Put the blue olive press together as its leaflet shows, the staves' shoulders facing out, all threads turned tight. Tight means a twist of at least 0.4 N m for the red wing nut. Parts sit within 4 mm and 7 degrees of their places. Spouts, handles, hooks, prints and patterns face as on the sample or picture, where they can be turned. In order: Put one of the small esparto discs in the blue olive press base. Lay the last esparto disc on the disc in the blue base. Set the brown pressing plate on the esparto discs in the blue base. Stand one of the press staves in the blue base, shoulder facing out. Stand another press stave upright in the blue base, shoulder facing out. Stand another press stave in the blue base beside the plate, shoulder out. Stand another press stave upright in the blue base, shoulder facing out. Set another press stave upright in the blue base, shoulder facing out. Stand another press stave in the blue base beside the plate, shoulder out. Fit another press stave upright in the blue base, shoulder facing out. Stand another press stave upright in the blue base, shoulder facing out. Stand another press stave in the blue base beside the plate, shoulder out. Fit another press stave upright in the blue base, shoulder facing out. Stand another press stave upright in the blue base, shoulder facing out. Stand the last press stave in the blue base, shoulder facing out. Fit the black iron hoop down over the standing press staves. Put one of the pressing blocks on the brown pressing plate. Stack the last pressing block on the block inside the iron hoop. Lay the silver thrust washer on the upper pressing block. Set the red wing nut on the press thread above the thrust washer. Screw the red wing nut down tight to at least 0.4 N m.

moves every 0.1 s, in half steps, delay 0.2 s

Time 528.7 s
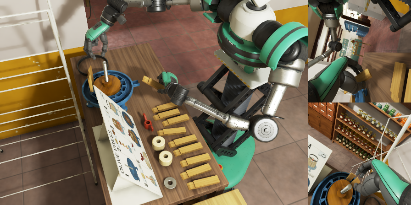C547 R454682487503599484414495449023t515528624i524566626m506566625r490540566l478539559e512669575 L518719480446572543469531410024t515474625i524435625m506435625r489457555l478458551e611706414

R555494489486434498500 L485478483511520526500
R553494489487436500500 L485478483512520528500
R553492489488436499500 L485478483512520528500
R554494487488434499500 L486478485509520527500
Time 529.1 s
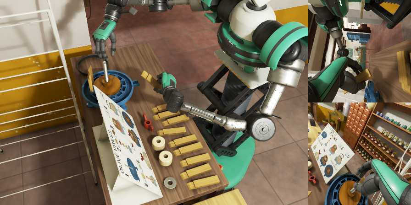C547 R466680484512597479446488417023t515528624i524566626m506566625r490540566l478539559e514672579 L515714477441557557451530418024t515474625i524435625m506435625r489457555l478458551e608707416

R554492487488434499500 L485480483508520525500
R554494487487434497500 L486480485509518522500
R554494487488436499500 L487482487508516521500
R554492487487436500500 L489486492506512517500
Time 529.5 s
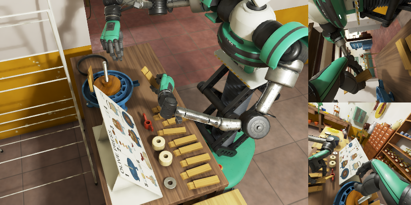C547 R477679481522595479490481402023t515528624i524566626m506566625r490540566l478539559e513675574 L512709474441542569435525428024t515474625i524435625m506435625r489457555l478458551e603706418

R554492487488436499500 L492488493504510513500
R554494487488436499500 L495494494504506509500
R552496488489440501500 L496496496503504505500
R546504489491450500500e497496459
